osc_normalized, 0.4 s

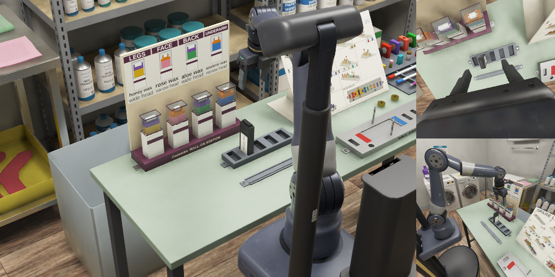R 514 -156 265, 18 0 -98, -1 -100 0, 72. Base. Camera -764 875 1245, 67 -45 -59, -57 -82 -2

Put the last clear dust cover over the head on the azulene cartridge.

[-0.007, 0.002, -0.002, 0.000, 0.000, 0.000, -0.30, 0.000, 0.000, 0.000]
